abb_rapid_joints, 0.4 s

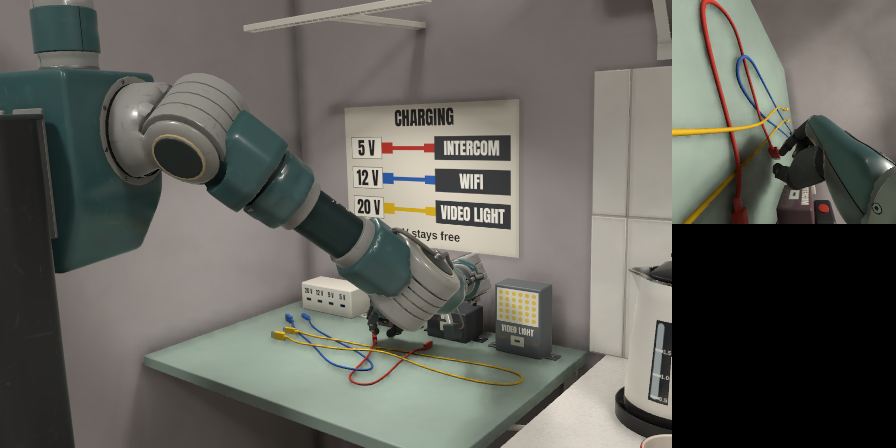R joints 35 38 -31 56 112 -75 -138, 596 -215 26, 52 42 -75, -37 90 25, 5, tips 15 33 124, 15 61 125, 6 44 74, -10 40 66, -21 39 60. Torso joints 852. Base. Camera -595 -589 455, 92 36 -17, 35 -93 -5
MoveAbsJ [34.6,38.1,-30.9,56.2,112.4,-74.8,-137.5], vmax, fine, tool0;
g_MoveTo 4.6;
Set_thumb [14.5,32.7,124.3];
Set_index [15.4,61.0,125.5];
Set_middle [6.4,43.5,74.2];
Set_ring [-9.7,40.4,66.3];
Set_little [-21.4,39.2,59.9];
Set_torso [851.8];
Set_base [0.0,0.0,0.0];

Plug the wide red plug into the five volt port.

MoveAbsJ [34.0,38.1,-30.8,56.9,112.3,-74.4,-137.3], vmax, fine, tool0;
g_MoveTo 4.4;
Set_index [15.4,61.9,125.4];
Set_middle [6.3,43.6,74.3];
Set_ring [-9.8,40.4,66.4];
Set_little [-21.3,39.2,60.0];
